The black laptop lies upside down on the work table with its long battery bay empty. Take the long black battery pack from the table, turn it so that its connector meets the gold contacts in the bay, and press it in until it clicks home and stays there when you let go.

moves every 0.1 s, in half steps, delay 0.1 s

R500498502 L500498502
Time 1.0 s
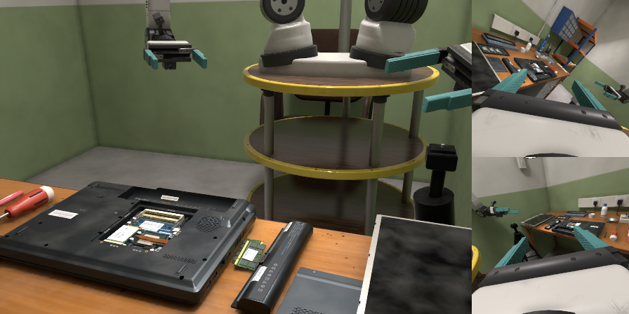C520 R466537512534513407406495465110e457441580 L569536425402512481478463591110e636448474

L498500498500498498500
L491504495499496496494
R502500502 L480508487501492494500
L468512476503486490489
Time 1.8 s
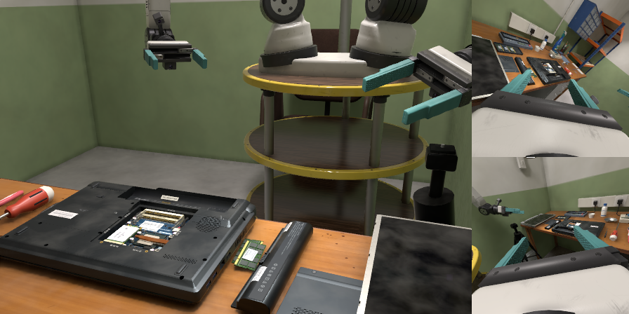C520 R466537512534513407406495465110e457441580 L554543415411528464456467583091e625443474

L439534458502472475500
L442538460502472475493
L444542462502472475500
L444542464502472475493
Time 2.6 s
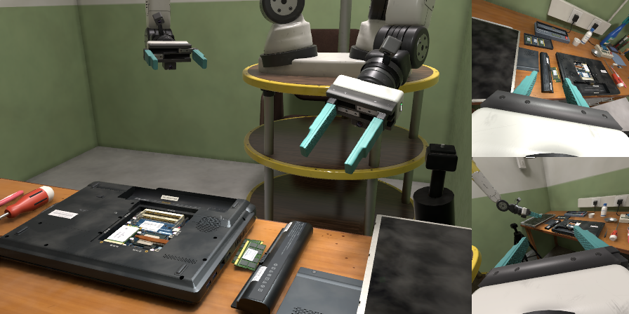C520 R466537512534513407406495466110e457441580 L529562399446556437419486557064e587444473

L474536486502482486500e339522546
L473532484500484486496e318538569
L471528480500482484500e314556584
L471524480498482486500e340568584
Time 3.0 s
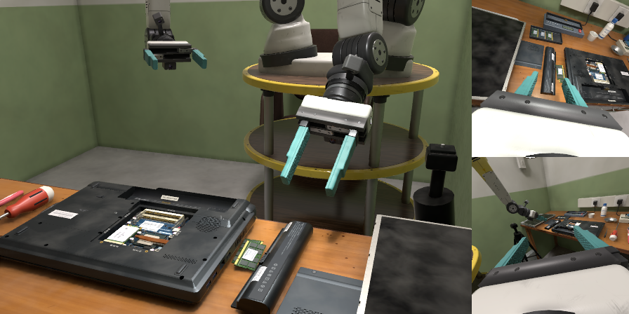C520 R466537512534513407406495466110e457441580 L523569396459562434413493548060e561448481

L478516485497486490500e396558562
L489508492497492492500e443538537
L497502496e472520518
L500500500500498498500
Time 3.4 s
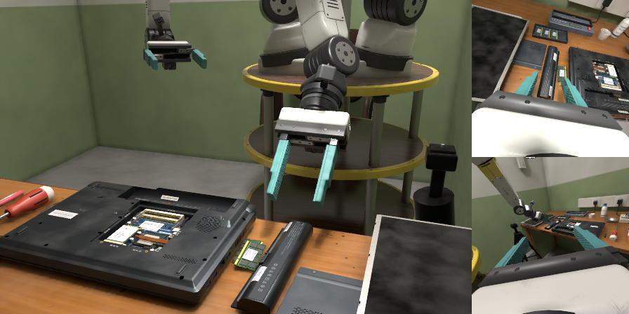C520 R466537512534513407406495465110e458441580 L519573393469564430409500541060e537459494

hold
hold
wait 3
L504498501
L506498501
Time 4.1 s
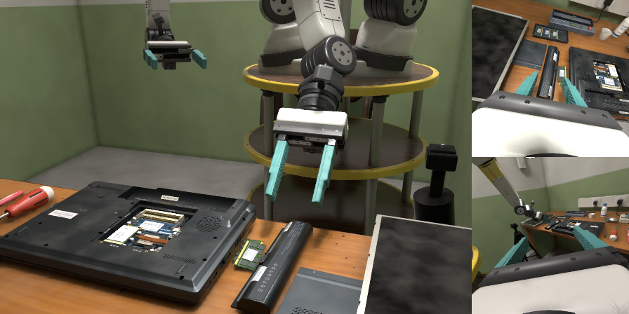C520 R466537512534513407406495465110e458441580 L519573393469565430409500540060e537459495

hold
hold
L502498500500500500497
L499502494
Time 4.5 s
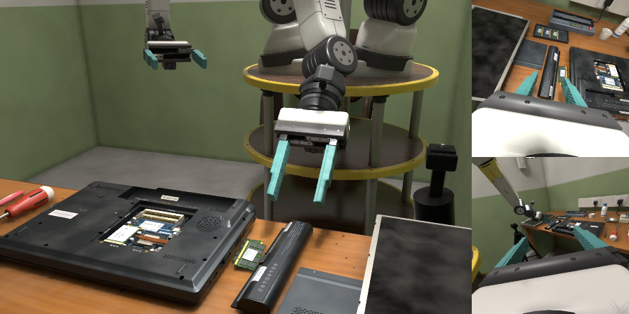C520 R466537512534513407406495465110e458441580 L519573393469565430409500540060e537459495

L496510484e491524493
L492522471498500502497e480546491
L488528461498500502494e478560487
L490530461e482560486
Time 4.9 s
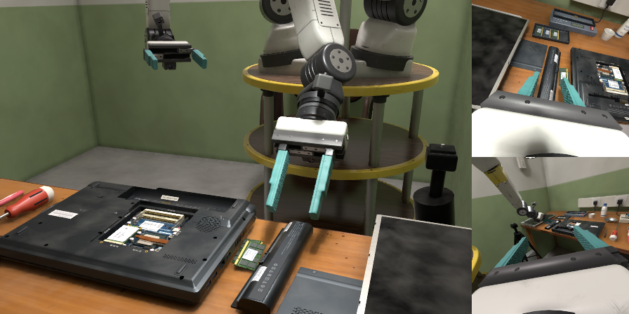C520 R466537512534513407406495465110e458441580 L517577387469564430408500540051e534467493

L489526469e484552488
L493524477e492544487
L493524481e498536486
L496522484e500530486
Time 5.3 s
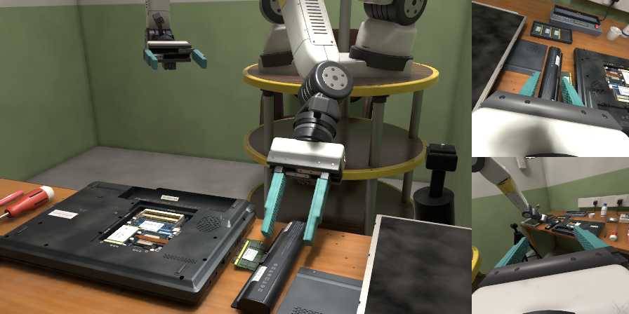C520 R466537512534513407406495465110e458441580 L515583381469564430409500540051e532476490

L497516490e501522490
L499506496e501514494
Le501506496
hold
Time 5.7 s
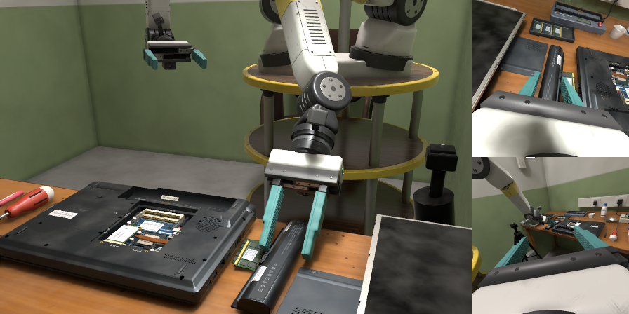C520 R466537512534513407406495465110e458441580 L514586379469564430409500540051e532479489

L502498502500502500460
L502498502500502500460
L502498502500500500460
hold
L502500500500500500490
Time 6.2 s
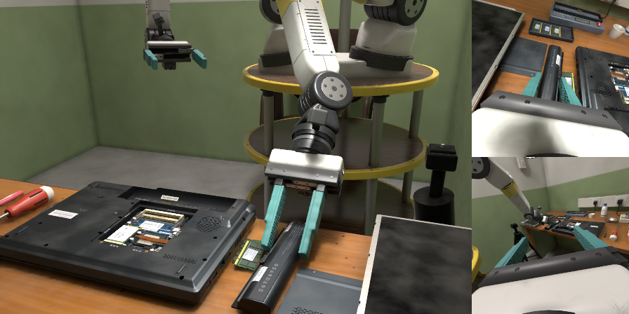C520 R466537512534513407406495465110e458441580 L514586379468564430409500541042e532479489

L502500500500500500490
L502500500500500500490
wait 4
L502490502
L503476504
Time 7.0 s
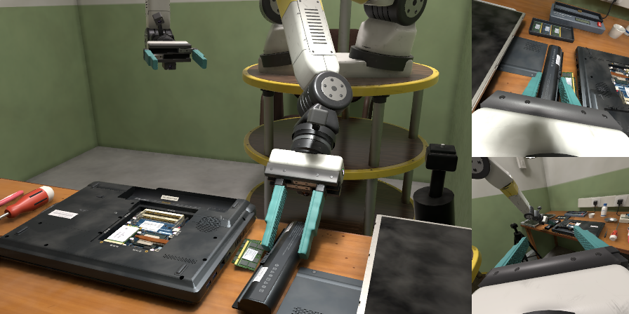C520 R466537512534513407406495465110e458441580 L514586379468564430409500541042e532478488

L500454512
L498440525500498502500
L494426541505498507500
L492426554512498512500
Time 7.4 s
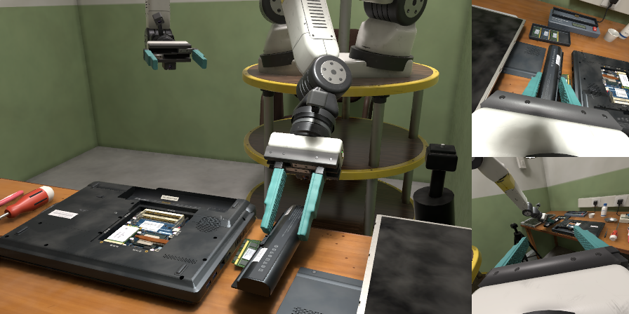C520 R466537512534513407406495465110e458441580 L514576383468565431409499540042e535466493

L492444556519496517500
L491466552526496523500
L493474550528496524500
R504498499 L491472552526496525500
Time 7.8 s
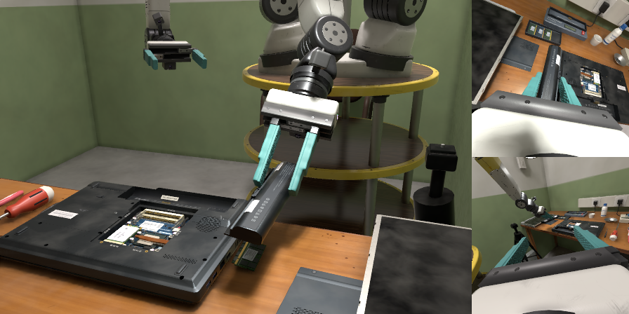C520 R466537512534513407406495465110e458441580 L511566395461570440409480536042e549448490

R503498495498498502500 L489470552526494525500
R506498487495496505495 L489470552528494526500
R510498472491494509500 L491470552528496526500
R514498460488490514489 L491470552526496526500e577478477
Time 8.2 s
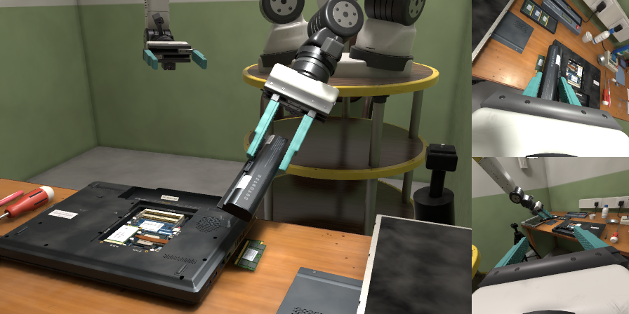C520 R466537509535512407407491464110e456443578 L509560406450573453413457525042e567439486

R518496447485486518500 L491472552526496526500e570484480
R519498439481484521495 L491470552528496526500e568488480
R523498434479482523500 L491468550528496524500e566490482
R523498434479482523494 L489466552528496524500e560492485
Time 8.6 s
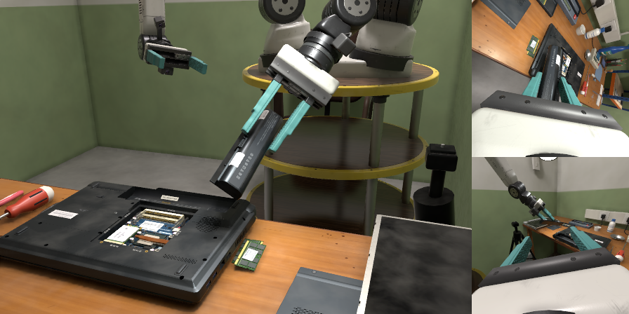C520 R470537497545506411414473456094e453448572 L506554417438571465423438512042e582435483

R523498434479484523500 L489466552528494524500e553494488
R523498434479484523494 L491466552530494524500e545496491
R523498436479482523500 L491466550530496524500
R523496436479482523494 L491466550529496522500
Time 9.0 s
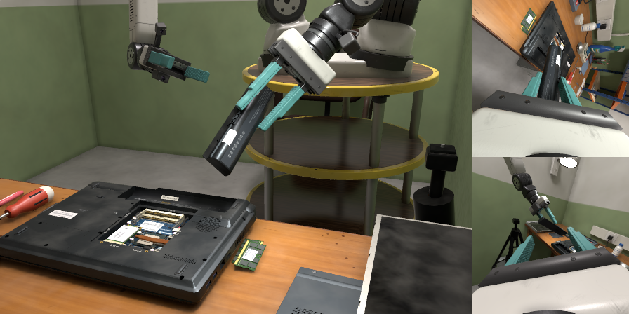C520 R475537482556500417428451451082e450454562 L504547428428565477434425493042e592432482

R523498436479484523500 L489466550529496522500
R523498436479484523495 L489466552530496524500
R521498436479484523500 L491466550528494524500
R522498440481484521496 L493466548528494522500
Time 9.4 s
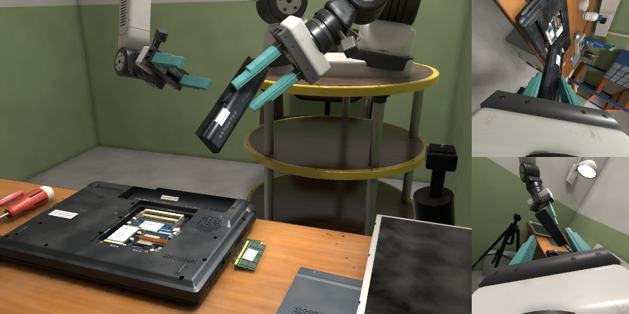C520 R479536467567498426445432452071e449459553 L501540439418556488448419474042e597431483

R519498449483486519500 L492470542523496519500
R516500457486490516500 L495476533518498515500
R512498472492492511500 L498482525514498512500
R508498485495496507500 L500488516509498509500
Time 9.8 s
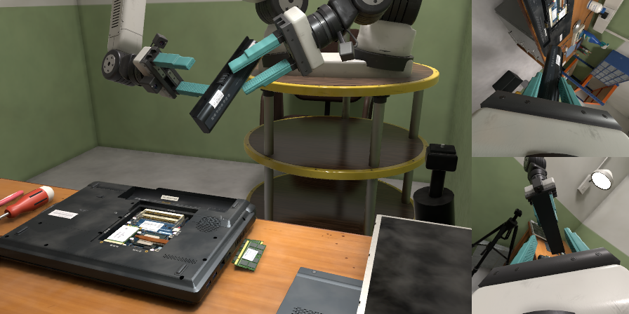C520 R483537457574499433459420456067e450463545 L499535447412547493460418459042e599431483

R505498493 L499492508
hold
R502498502500500500500
R500498502
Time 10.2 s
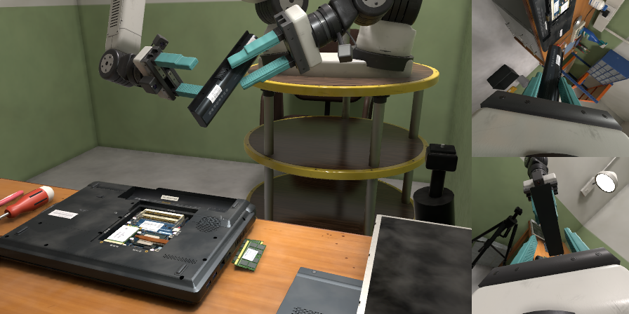C520 R483537455575500434461419457067e450463545 L499534449411545494462419456042e600431483

hold
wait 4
R505498503
hold
hold
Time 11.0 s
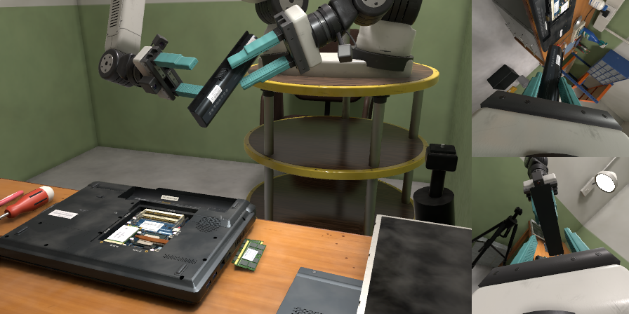C520 R483537455575500434461419457067e450463545 L499534449411545494462419456042e599431483

hold
R507496495
R517496489
R529498480 L502498502
R536498472498498502500
